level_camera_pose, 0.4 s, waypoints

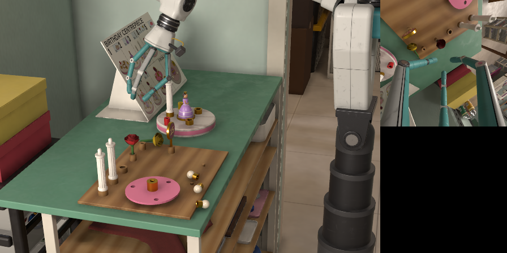R -163 618 1663, -44 89 -12, -86 -45 -23, 39, tips 0 -26 199, 23 13 200, -22 13 199. Camera 813, -1 40 92, 100 2 0
R459655666456589488414455477039t500500500i500500500m500500500

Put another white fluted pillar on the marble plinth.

R445662623455587482419451468040t500501500
